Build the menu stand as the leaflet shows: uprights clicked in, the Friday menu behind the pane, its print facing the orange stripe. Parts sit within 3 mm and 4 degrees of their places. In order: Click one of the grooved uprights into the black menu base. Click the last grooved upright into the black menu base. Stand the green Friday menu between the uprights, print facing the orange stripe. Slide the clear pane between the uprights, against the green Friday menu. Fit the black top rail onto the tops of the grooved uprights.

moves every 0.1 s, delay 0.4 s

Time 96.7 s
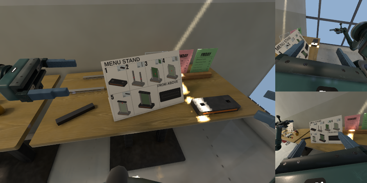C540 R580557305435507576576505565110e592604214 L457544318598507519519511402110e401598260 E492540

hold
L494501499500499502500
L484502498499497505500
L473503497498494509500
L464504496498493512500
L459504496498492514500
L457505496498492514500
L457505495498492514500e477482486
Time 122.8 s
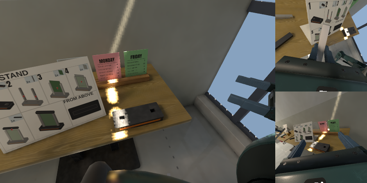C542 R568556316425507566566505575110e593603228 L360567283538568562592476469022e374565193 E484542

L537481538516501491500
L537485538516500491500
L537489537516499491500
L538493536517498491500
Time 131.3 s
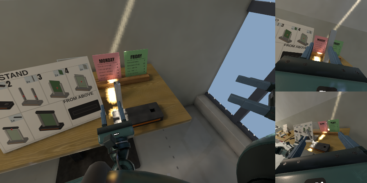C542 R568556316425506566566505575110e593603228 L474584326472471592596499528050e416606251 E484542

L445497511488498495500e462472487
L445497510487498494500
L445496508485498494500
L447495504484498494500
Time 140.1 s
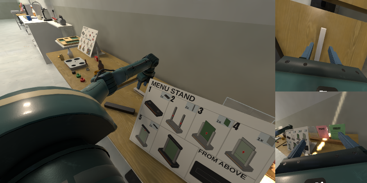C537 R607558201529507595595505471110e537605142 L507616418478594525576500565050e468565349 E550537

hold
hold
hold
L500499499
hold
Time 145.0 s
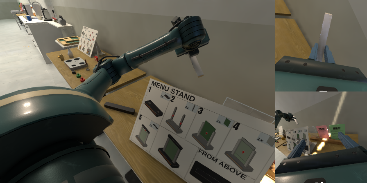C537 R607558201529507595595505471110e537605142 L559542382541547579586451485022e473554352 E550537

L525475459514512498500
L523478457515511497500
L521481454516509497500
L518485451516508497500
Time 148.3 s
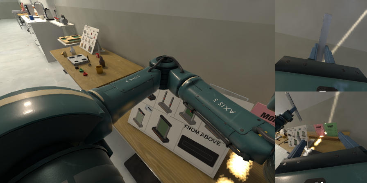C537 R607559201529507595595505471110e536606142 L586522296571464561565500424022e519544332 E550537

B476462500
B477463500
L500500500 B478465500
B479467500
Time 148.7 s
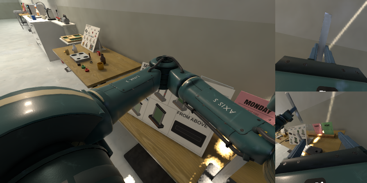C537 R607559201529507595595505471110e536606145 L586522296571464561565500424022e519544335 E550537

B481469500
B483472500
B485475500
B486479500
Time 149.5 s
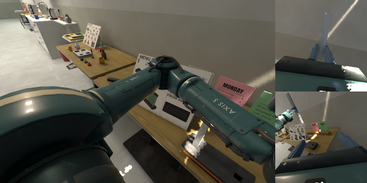C536 R607559201529507595595505471110e536606143 L586522296571464561565500424022e519544332 E550537

hold
hold
hold
hold
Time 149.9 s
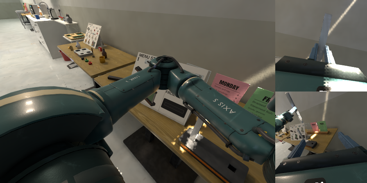C536 R607559201529506595595505471110e536606143 L586522296571464561565500424022e519544333 E550537

hold
E492501
E468505
E435510
E404514
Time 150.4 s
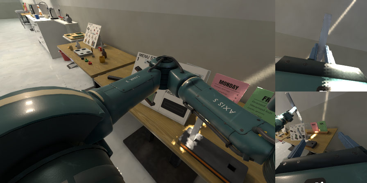C537 R607559201529507595595505471110e536606143 L586522296571464561565500424022e519544332 E550537

E386517
E387516
E407514
E441508
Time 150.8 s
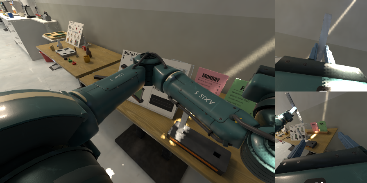C538 R610558219513507599599505486110e549605150 L574521309560464571576500436022e502544334 E540538

hold
hold
hold
hold
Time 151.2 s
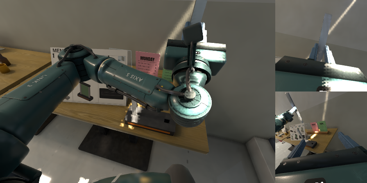C541 R604557265472507596596505527110e577604177 L535520333526464590596500472022e459542327 E517541

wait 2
L504509505
L509519511
L513529517
L515535519
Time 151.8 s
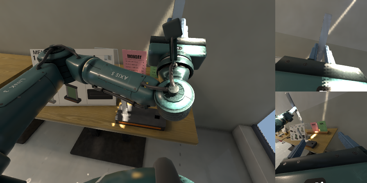C542 R600557276463507593593505537110e582604186 L524520337517464592598500482022e449542322 E511542

L515540519
L513543517
L509546513500500501500
L504547508e504521495
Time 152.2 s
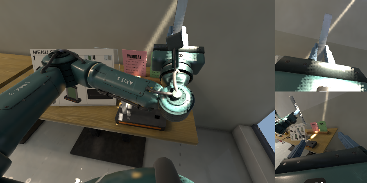C542 R600557276463507593593505537110e582604186 L528527341517464592598500482022e450546322 E511542

L497547500e500523494
L491546492e493535490
L485544485e485547484
L481541481e480550479
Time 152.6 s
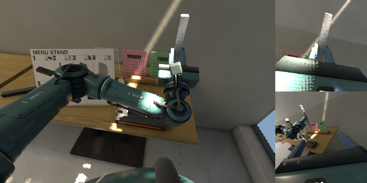C542 R600557276463507593593505537110e582604186 L533545348516464592598500482022e453556320 E511542

L481537481e479546477
L483535485500499500500e482539477
L490530490e488530479
L495523495
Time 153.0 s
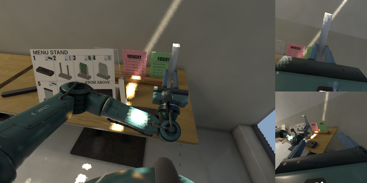C542 R600557276463507593593505537110e582604186 L530565346517464592598500482022e450571316 E511542

L498513499
hold
hold
hold
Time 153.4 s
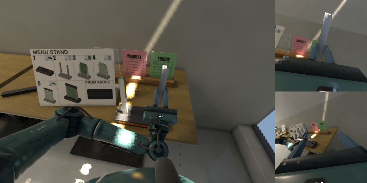C542 R600557276463507592593505537110e582604186 L523580339516465592599500483022e442588306 E511542

L500500500
L501502499
L502504498
L502505497500501500500
L502505497
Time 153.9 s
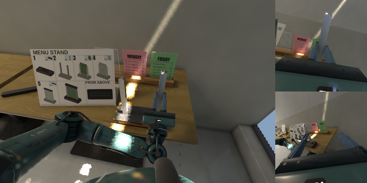C542 R600557276463507593593505537110e582604186 L522583339516465592599500483022e442589305 E511542

L501505498
L501505499
L501505499
L501506499499501500500
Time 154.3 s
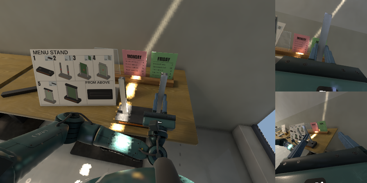C542 R600557276463507593593505537110e582604186 L523585338516465592598500482022e442590304 E511542

L500506499
L500506500500500500500
L500505500
L500505500
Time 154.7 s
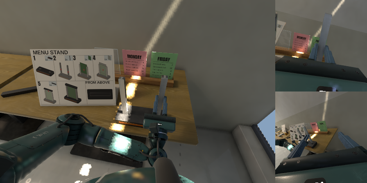C542 R600557276463507593593505537110e582604186 L524587337517465592598500482022e443591304 E511542

L500505500
L500506500
L500506500
L500505500
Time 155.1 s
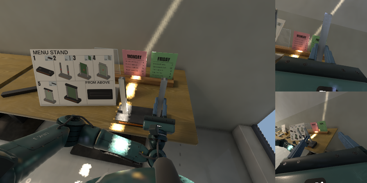C542 R600557276463507593593505537110e582604186 L524590337517465592598500482022e443592303 E511542

L500505500
L500506500
L500506500
L500507500
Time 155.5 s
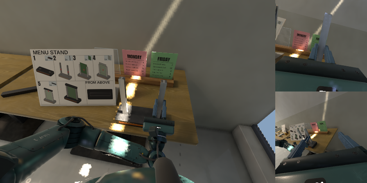C542 R600557276463507593593505537110e582604186 L524592337517465592598500482022e443593302 E511542

L501507500
hold
hold
L500503500
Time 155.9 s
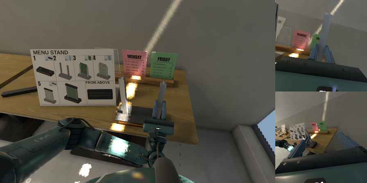C542 R600557276463507593593505537110e582604186 L524594338517464592598500482022e443594301 E511542

L500500500
L501499500
hold
hold
hold
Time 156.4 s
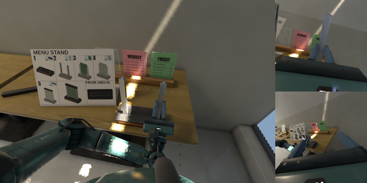C542 R600557276463506593593505537110e582604186 L524594338516464592598499482022e444594301 E511542

L501499500500500500528
hold
L500499500
hold
hold
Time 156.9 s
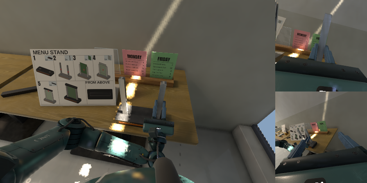C542 R600557276463507593593505537110e582604186 L524594337517465592598500482022e443594301 E511542

hold
L499500493
L497501480e496509492
L489500472e486517483
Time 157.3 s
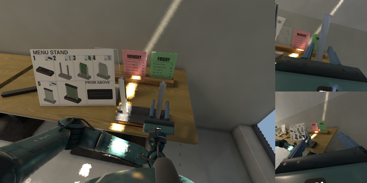C542 R600557276463507593593505537110e582604186 L524593337517465592598500482049e443594301 E511542

L477499472e474517479
L464497481500500500500e463506486
L453496496e453493496
L447496507e448484501
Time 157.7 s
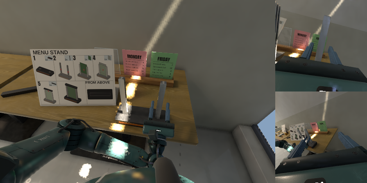C542 R600557276463507593593505537110e582604186 L523593335517465592598500482050e443595300 E511542

L446495511e447479499
L446494511e447475496
L446495511500500500500e449472492
L446494512e450469489
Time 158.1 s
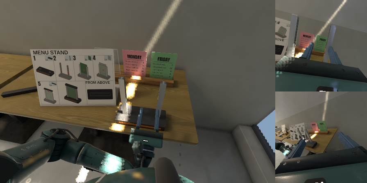C542 R600557276463506593593505537110e582604186 L508593326517466592598500482050e428598294 E511542

L446493513e453466486
L447491514e457464483
L448488516e460462480
L450485518e465461479
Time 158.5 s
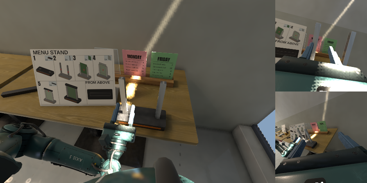C542 R600557276463506592593505537110e582604186 L485590331517466592598500481050e405587293 E511542

L452482521
L455477522
L457473523
L460469523
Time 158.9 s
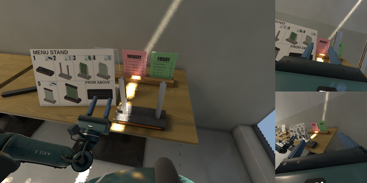C542 R600557276463506593593505537110e582604186 L463586337517465592598500481050e386572285 E511542

L462466523
L465463522
L468459520
L471456518
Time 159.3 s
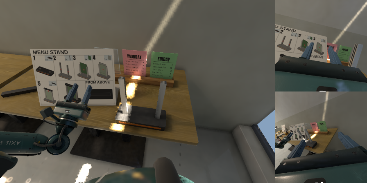C542 R600557276463506593593505537110e582604186 L445578345517465592598500481050e374555275 E511542

L473454516
L476452514
L479450511500499500500
L482448506
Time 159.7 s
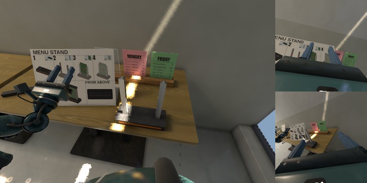C542 R600557276463507593593505537110e582604186 L428561356517465592598500481050e368543263 E511542

L486447502e499495481
L491446498e499496482
L494447495e500496486
L496454494
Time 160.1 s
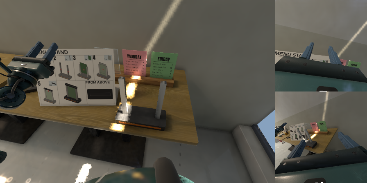C542 R600557276463507593593505537110e582604186 L418540362517465592598500482050e367536253 E511542

L498464495
L499477497
L499490498
hold
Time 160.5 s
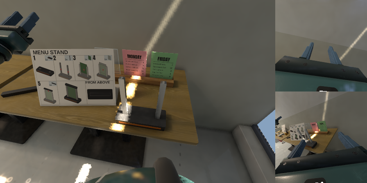C542 R600557276463507593593505537110e582604186 L413517362517465592598500482050e367534246 E511542

hold
hold
hold
B501501500
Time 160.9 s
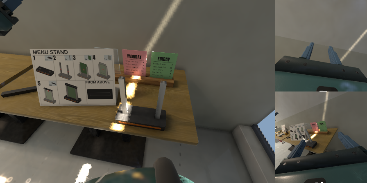C542 R600557276463507593593505537110e582604186 L413506360517465592598500482050e367532244 E511542

B507504500
B517510500
B529517500
B540523501
B548528501
B552531500
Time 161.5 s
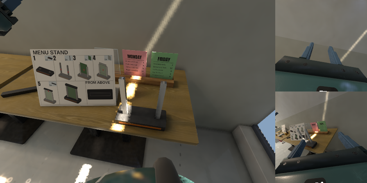C542 R600557276463506593593505537110e582604186 L412506360517465592598500482050e367532244 E511542

L500501501 B553531500
B551530501
B546527501
B538523500
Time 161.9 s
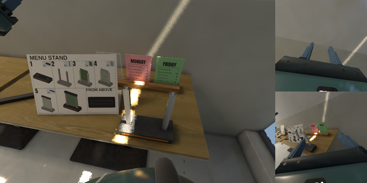C542 R600557276463506593593505537110e582604186 L412506360517465592598500482050e367532244 E511542

B528516500
B517509500
hold
hold
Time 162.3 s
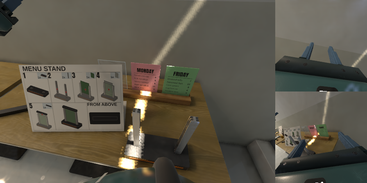C542 R600557276463507593593505537110e582603185 L413507360517465592598500482050e367532243 E511542

hold
hold
hold
hold
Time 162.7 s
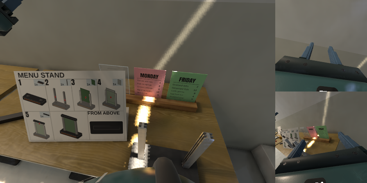C542 R600557276463507592593505537110e582603185 L413507360517465592598500482050e367532243 E511542

hold
E486501
E459501
E431501
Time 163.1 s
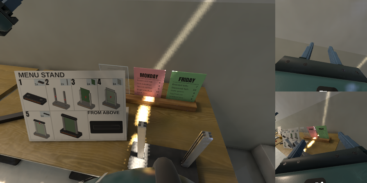C542 R600557276463507593593505537110e582604186 L413506360517465592598500482050e367532244 E511542

E418501
E429501
hold
hold
hold
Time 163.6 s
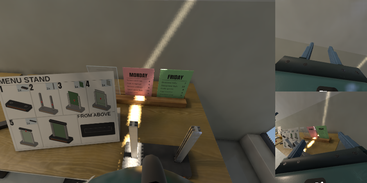C542 R593556289451507587587505549110e587603197 L396506347505465594600500495050e366532226 E503542

hold
hold
hold
hold
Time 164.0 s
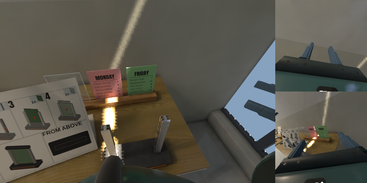C543 R576556309432507573573505568110e592603218 L371506320483465592598500519050e370532195 E490543

R495499507500496498460
R489497516500492495460
R484496524501488493460
R480495527501485492460
R479495529501484491460
R479495530501484491460
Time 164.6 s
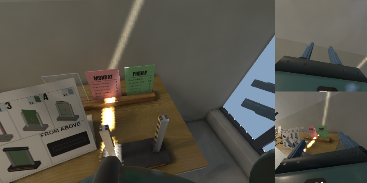C542 R574556311429507570571505570109e594603221 L370506318481465592598500520050e371532194 E489543

R479495530501484491463
R479495530501483491500
R480495530501483491500
R481495530501484491500
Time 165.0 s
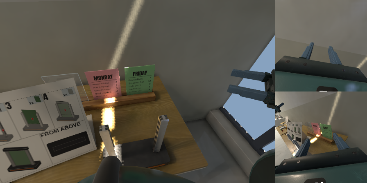C543 R566554323418515554555496584073e608596237 L370506318481465592598500520050e371532194 E489543

R484496526501487492500
R487496522501489494500
R489496520501490495500
R489497521501490494500e483494541
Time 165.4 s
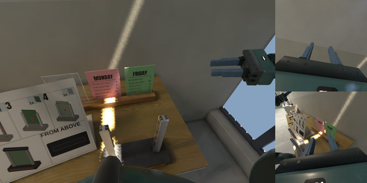C543 R558552334410525535534490594041e620580258 L370506318481465592598500520050e371532194 E489543

R486497522501489493500e472504548
R483497524501488492500e468498550
R480497527501487490500e465488550
R477497529501487488500
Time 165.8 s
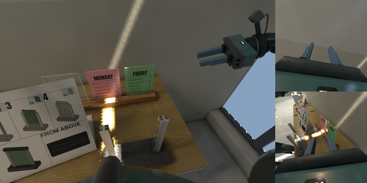C543 R552551345408535517513486598036e622565274 L370506318481465592598500520050e371532194 E489543

R475498529501488487500
R473499528501489485500
R470501526501492483500
R469503522501495482500e464463524
